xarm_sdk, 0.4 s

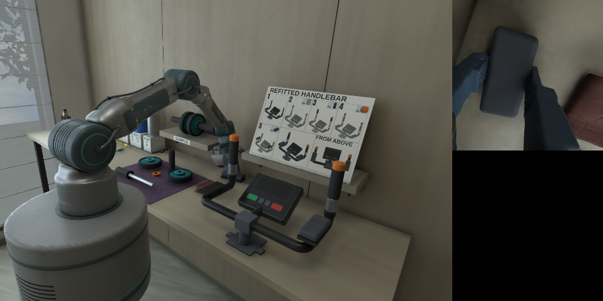R 684 -241 15, -5 -20 -98, -98 21 1, 55. Base. Camera -511 -549 579, 91 26 -32, 29 -96 4
arm.set_servo_cartesian([684.4, -241.4, 14.7, 179.4, -12.0, -102.0])
arm.set_gripper_position(519)
base.move(0.0, 0.0, 0.0)

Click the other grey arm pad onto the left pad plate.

arm.set_servo_cartesian([648.6, -223.4, 84.7, 179.4, -10.9, -110.7])
arm.set_gripper_position(496)
base.move(-0.1, 0.0, 0.0)
